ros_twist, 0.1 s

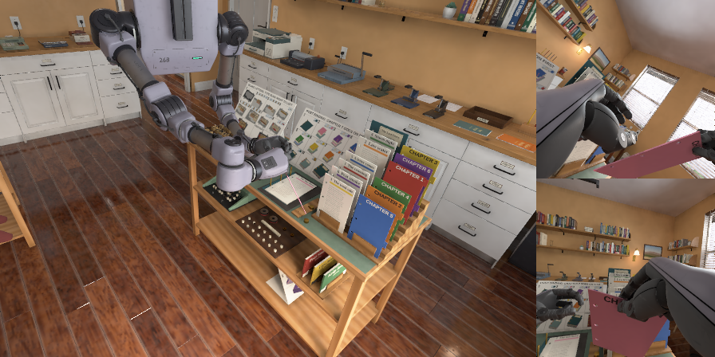R 556 143 350, -44 67 -60, 31 74 60, 0, tips 15 42 124, 21 53 126, 5 53 125, -12 43 55, -28 40 51. L 439 236 302, 99 -14 0, -13 -92 -38, 21, tips 15 -29 124, 22 -65 125, 5 -65 125, -11 -40 66, -27 -38 60. Base. Camera 1240 -373 867, -68 47 -56, 52 85 8

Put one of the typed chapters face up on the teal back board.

right_twist: {linear: {x: 0.000, y: 0.000, z: 0.000}, angular: {x: 0.00, y: 0.00, z: 0.00}}
right_gripper: {position: 0.000}
right_thumb: {thumb_x: -0.006, thumb_y: -0.049, thumb_z: 0.039}
right_index: {index_x: 0.005, index_y: 0.024, index_z: 0.020}
right_middle: {middle_x: 0.000, middle_y: 0.023, middle_z: 0.019}
right_ring: {ring_x: 0.000, ring_y: 0.000, ring_z: 0.000}
right_little: {little_x: 0.000, little_y: 0.000, little_z: 0.000}
left_twist: {linear: {x: 0.041, y: -0.083, z: 0.022}, angular: {x: 0.44, y: -0.02, z: -0.13}}
left_gripper: {position: 0.022}
left_thumb: {thumb_x: 0.000, thumb_y: 0.000, thumb_z: 0.000}
left_index: {index_x: 0.000, index_y: 0.000, index_z: 0.000}
left_middle: {middle_x: 0.000, middle_y: 0.000, middle_z: 0.000}
left_ring: {ring_x: 0.000, ring_y: 0.000, ring_z: 0.000}
left_little: {little_x: 0.000, little_y: 0.000, little_z: 0.000}
cmd_vel: {linear: {x: 0.000, y: 0.000}, angular: {z: 0.00}}
